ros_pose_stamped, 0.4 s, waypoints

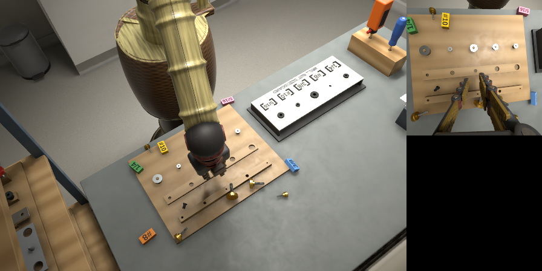R 598 -99 75, -23 10 -97, -6 99 12, 26. Base. Camera 1026 -256 891, -55 19 -81, 45 89 -9
pose: {position: {x: 0.5982, y: -0.0989, z: 0.0754}, orientation: {x: 0.038, y: -0.991, z: -0.057, w: 0.113}}
gripper: {position: 0.0263}
base: {forward: 0.0000, left: 0.0000, turn_left: 0.000}

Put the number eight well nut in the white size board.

pose: {position: {x: 0.6213, y: -0.2075, z: 0.0611}, orientation: {x: 0.131, y: -0.991, z: -0.003, w: 0.007}}
base: {forward: 0.0000, left: 0.0001, turn_left: 0.000}
